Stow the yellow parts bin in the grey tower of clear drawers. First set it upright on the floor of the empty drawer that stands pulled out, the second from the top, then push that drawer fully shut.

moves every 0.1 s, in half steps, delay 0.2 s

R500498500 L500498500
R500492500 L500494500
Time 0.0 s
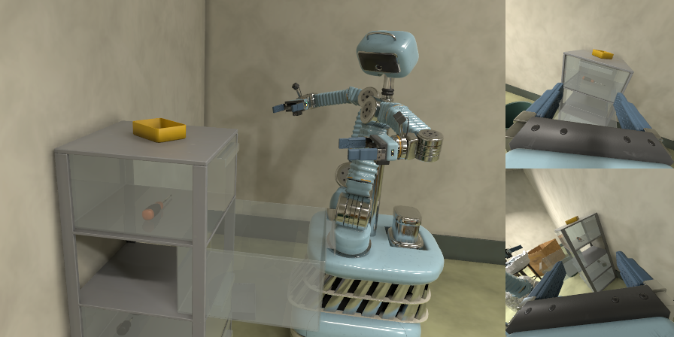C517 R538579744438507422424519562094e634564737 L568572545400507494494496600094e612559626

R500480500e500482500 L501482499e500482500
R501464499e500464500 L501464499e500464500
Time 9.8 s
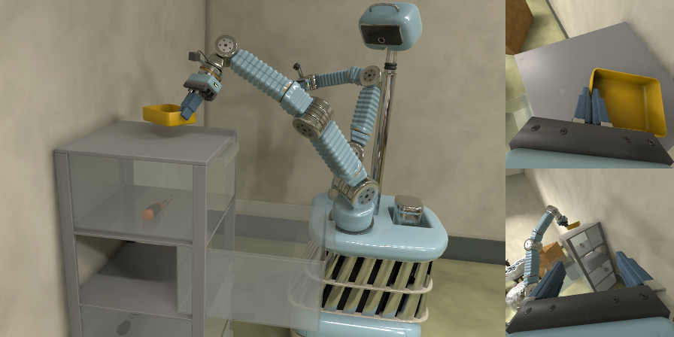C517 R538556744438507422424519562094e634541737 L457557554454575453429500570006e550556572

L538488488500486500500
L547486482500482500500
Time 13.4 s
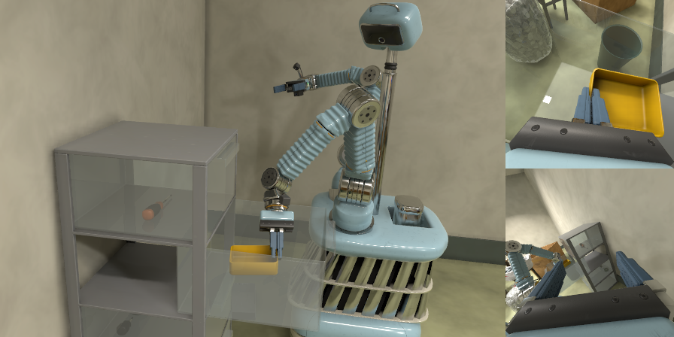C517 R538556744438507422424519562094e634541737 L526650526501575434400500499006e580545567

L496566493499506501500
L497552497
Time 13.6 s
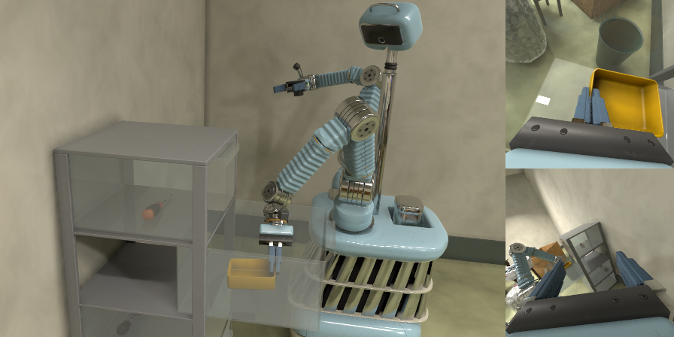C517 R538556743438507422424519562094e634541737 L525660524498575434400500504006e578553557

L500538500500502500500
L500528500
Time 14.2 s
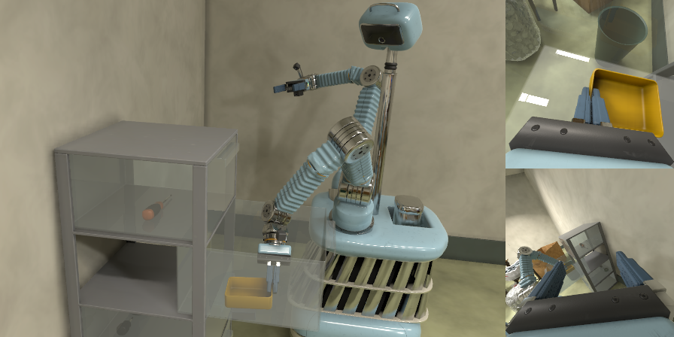C517 R538556743438507422424519562094e634541737 L524673524496575434400500507006e572565545

hold
L501498501
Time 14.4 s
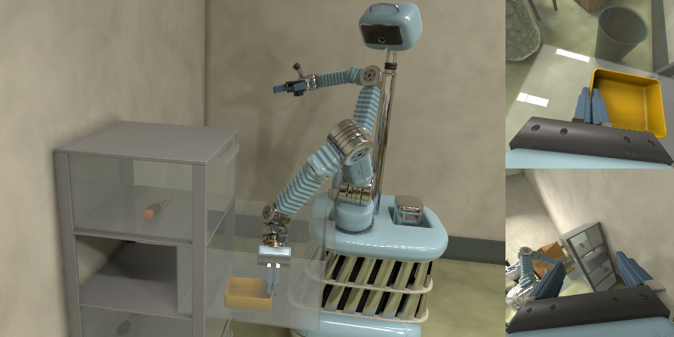C517 R538556743438507422424519562094e634541737 L524674524496575434400500506006e572566544

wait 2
L500498500500500500524
hold
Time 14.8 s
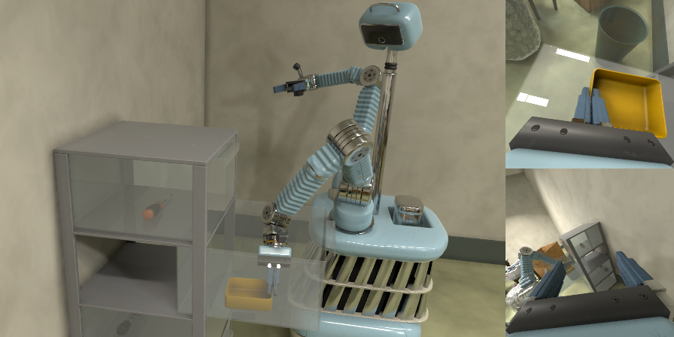C517 R538556743438507422424519562094e634541737 L524674524496575434400500506006e572567544

hold
hold
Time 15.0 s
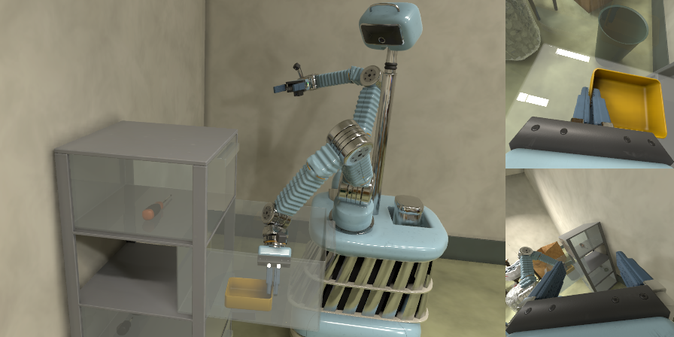C517 R538557743438507422424519562094e634541737 L524674524496575434400500506016e572567544

hold
hold
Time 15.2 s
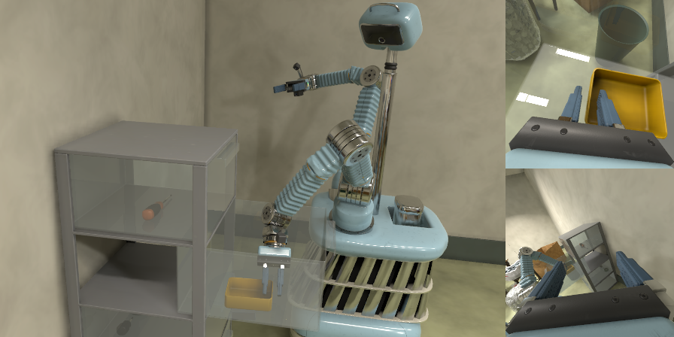C517 R538556743438507422424519562094e634541737 L524675524496575434400500506030e572567544

L500492500e507500499
L500484500
L501470499
L501450499499502501500
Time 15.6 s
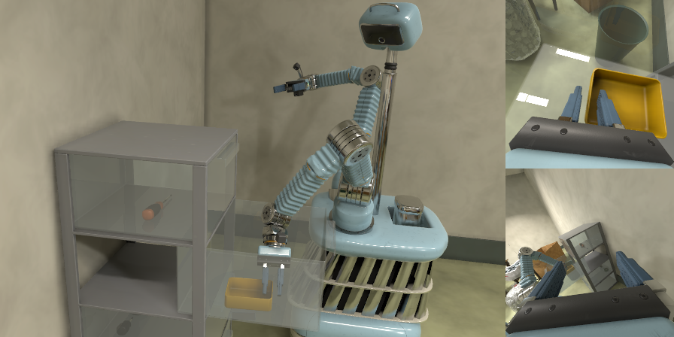C517 R538557743438507422424519562094e634541737 L524674524496575434400500506030e572567544

L501430496497504500500
L500412492497504500500
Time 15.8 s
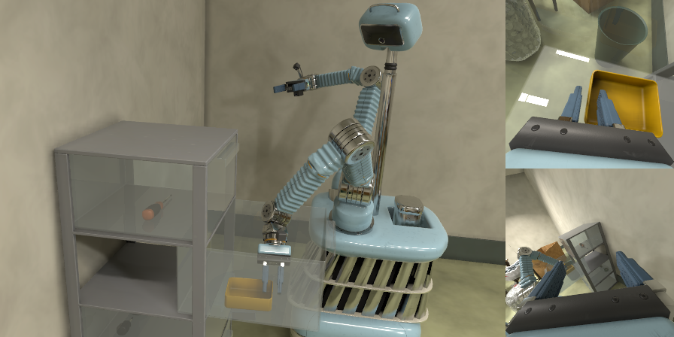C517 R538556743438507422424519562094e634542737 L524672524496575434400500506030e573565545

L499398484496508501500
L500390477493514501500
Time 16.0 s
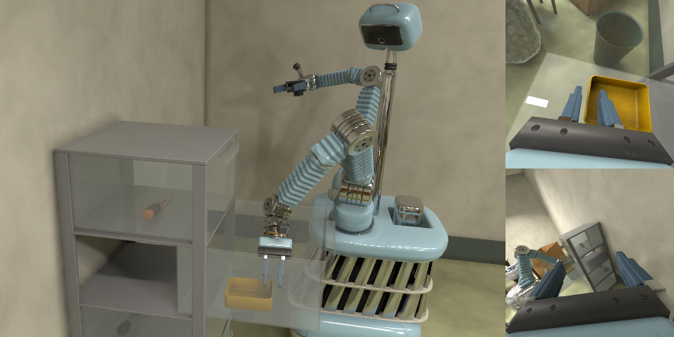C517 R538556743438507422424519562094e634542737 L524665523495574433400500508030e576559550

L506394475493518501500
L510402473493520501500
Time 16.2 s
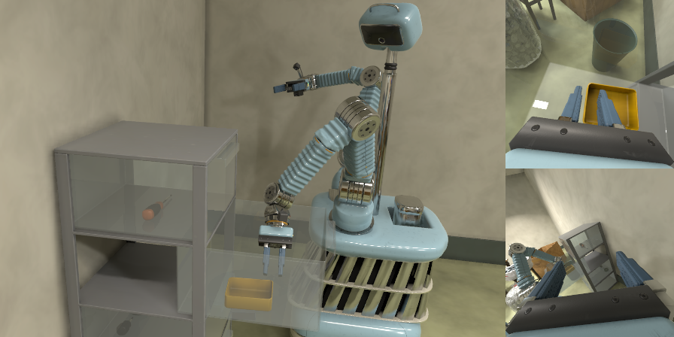C517 R538556743438507422424519562094e634542737 L524655522493574433401500510030e579550560

L516418473493524501500
L522430476493526501500
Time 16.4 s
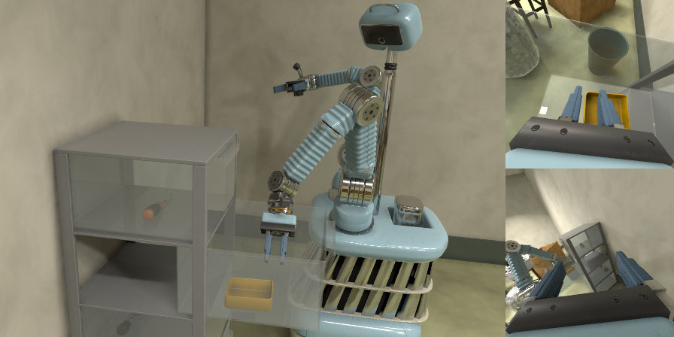C517 R538556743438507422424519562094e634542737 L524644519488572431401500517030e583542572

L530444479497526500500e510476591
L536454485500526500500
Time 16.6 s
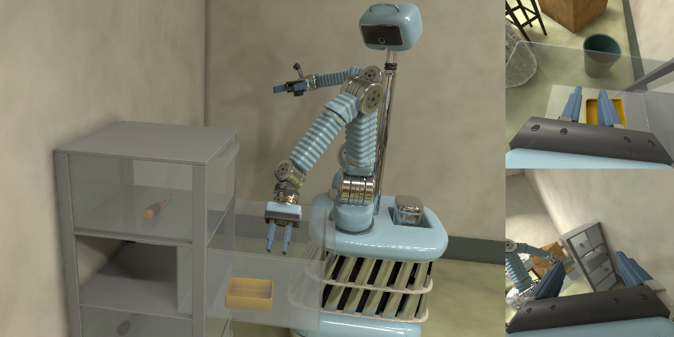C517 R538557744438507422424519562094e634542737 L526636516482570431403500525030e586538584

L541460488501528501500
L547464491503528500500
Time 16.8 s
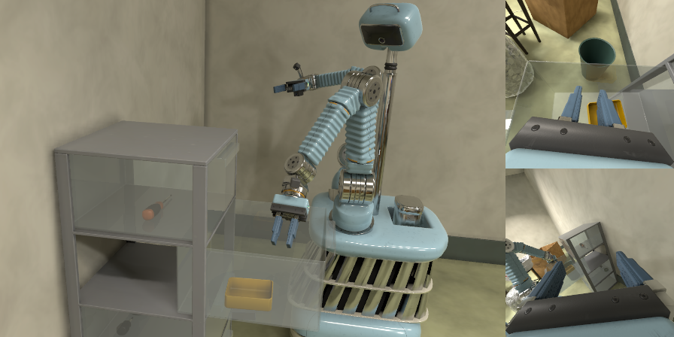C517 R538556744438507422424519562094e634542737 L528630514476569432406500534030e587535593

L552470491504530499500
L557474492504530496500
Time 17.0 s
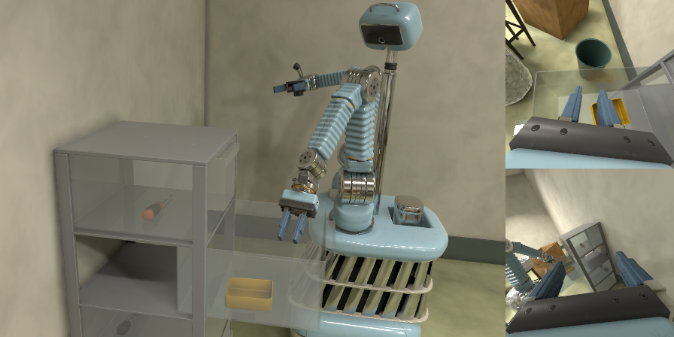C517 R538557744438507422424519562094e634541737 L533625513469569435410500543030e588534600

L562480495506532497497
L569484497506532494497e501500504
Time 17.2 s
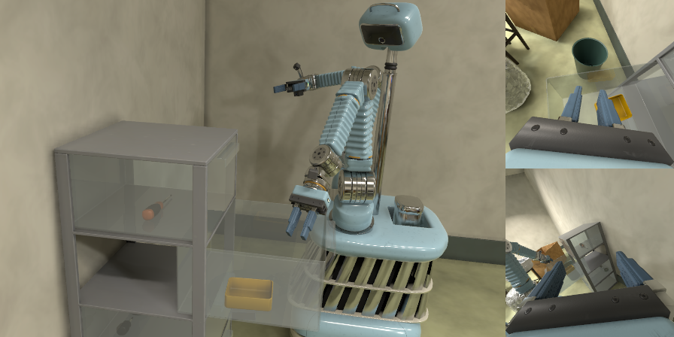C517 R538557744438507422424519562094e634541737 L538622512463570439415500552030e589534605

L574488495507534493494e499500490
L581492494509534492500e499500476
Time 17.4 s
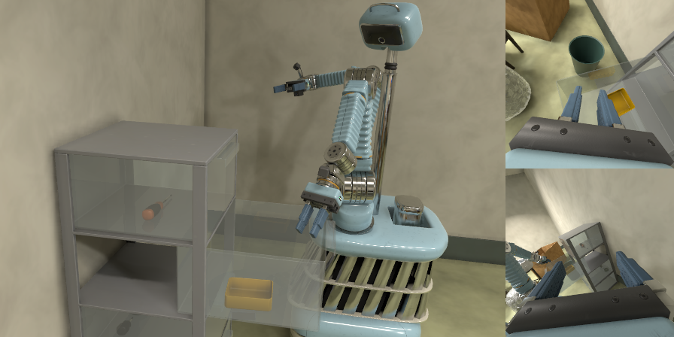C517 R538557744438507422424519562094e634541737 L544620512457572445421500562029e590533607

L588504493509534492491e506502458
L592516488510534490500e506506441
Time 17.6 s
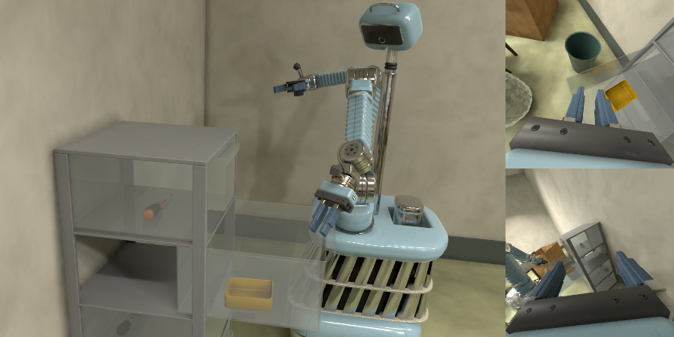C517 R538556744438507422424519562094e634541737 L552619511453574452429501571023e590533606

L584530480509532489493
L570546471507526490500
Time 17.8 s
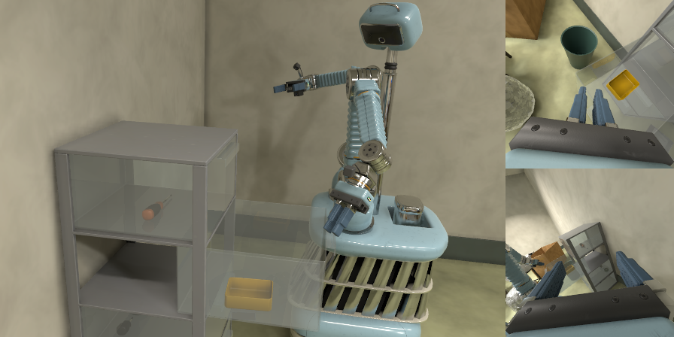C517 R538556744438507422424519562094e634541737 L561619511449576460439501579013e590533603

L544556468504522490495
L517560469503524492500
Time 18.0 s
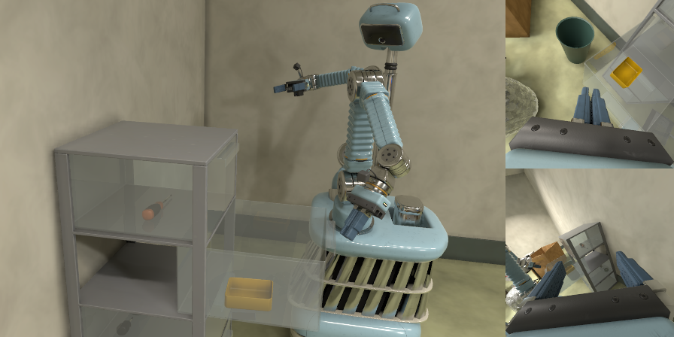C517 R538557744438507422424519562094e634542737 L570622509448580469448500586003e591535595

L489552474503528494500
L469542485501532496500
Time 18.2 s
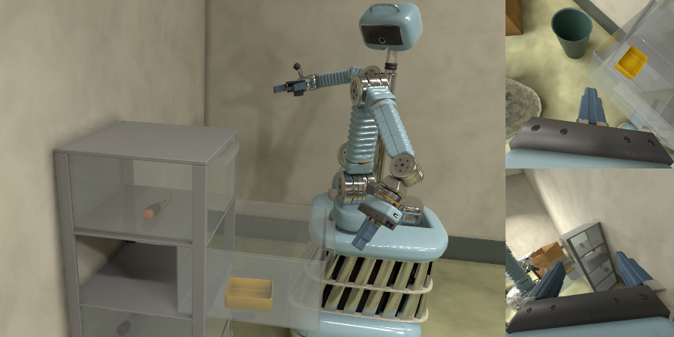C517 R538556743438507422424519562094e634542737 L575628505448582475456500590000e592536586

L453526495499530499500
L446512502500522500500
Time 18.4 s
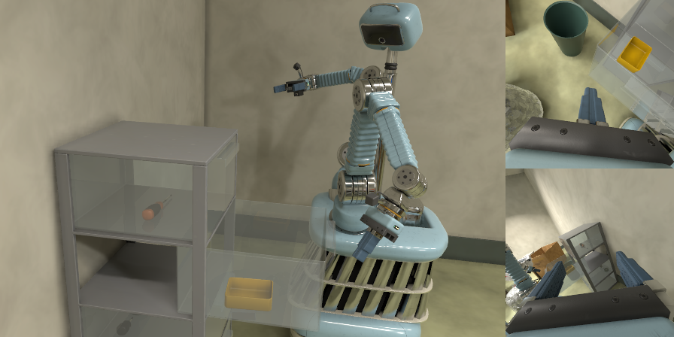C517 R538556743438507422424519562094e634542737 L575634503448583481465500594000e592539578

L450502506500512500500
L459498507
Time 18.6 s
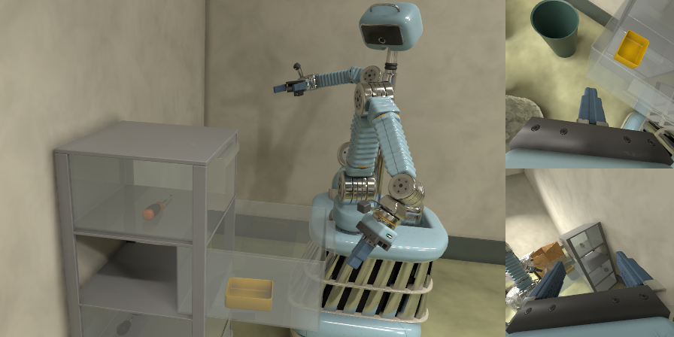C517 R538556743438507422424519562094e634542737 L570637502447584487476500597000e592541573

L467496507
L472496505
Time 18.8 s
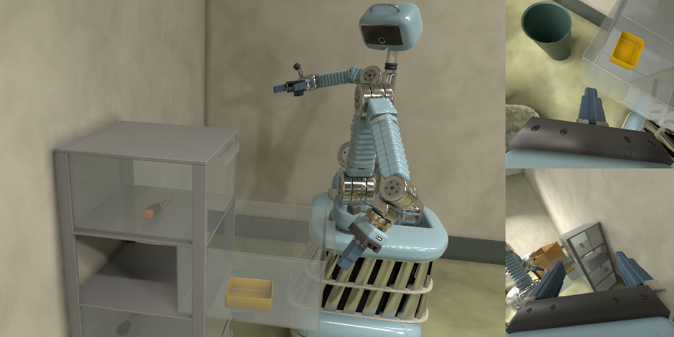C517 R538556743438507422424519562094e634542737 L565638502446584490481500598000e592541572

L472496505
L467498504
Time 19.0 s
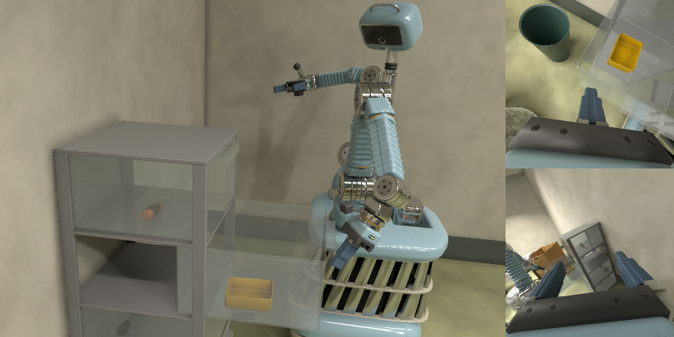C517 R538556743438507422424519562094e634542737 L561638503446584490481500598000e591541573

L456498506500500503500
L442498509
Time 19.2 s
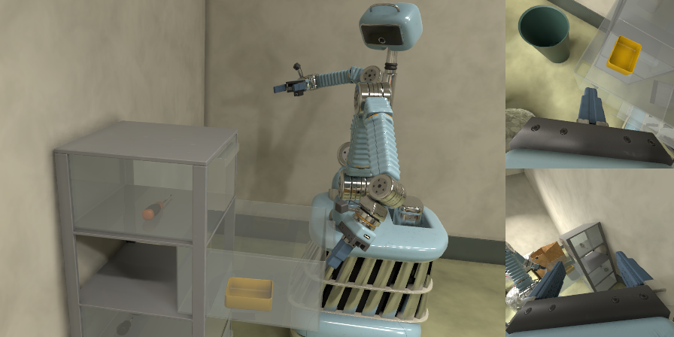C517 R538556743438507422424519562094e634542737 L558638503447584490481500598000e591541574

L426498510499500504500
L411498514498500507500
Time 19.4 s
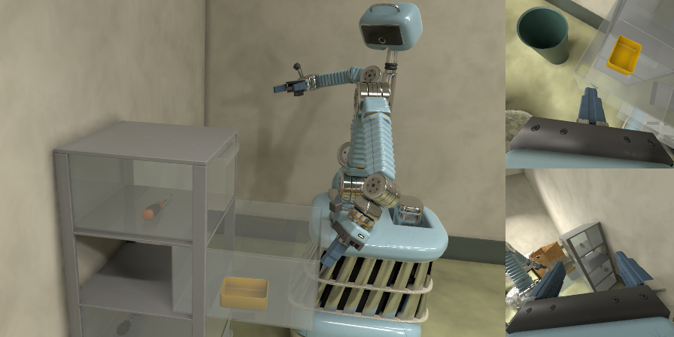C517 R538556743438507422424519562094e634542737 L554638504446584490481500598000e591541574

L401496516498500510500
L397496517500500511500
